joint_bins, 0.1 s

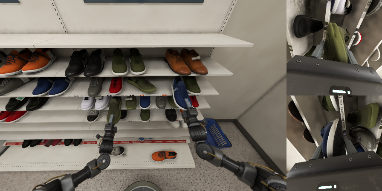R joints 16 41 -55 114 52 -22 -67, 588 -289 1047, 99 3 10, 10 0 -99, 55. L joints 8 24 -55 88 54 -4 -65, 573 237 892, 100 2 5, -5 0 100, 57. Torso joints 826. Base. Head 0 42. Camera 135 0 1529, 74 0 -67, 0 -100 0

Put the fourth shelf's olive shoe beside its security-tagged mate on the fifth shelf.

138 124 130 113 118 128 138 105 138 124 131 113 121 129 135 109 128 128 128 128 128 128
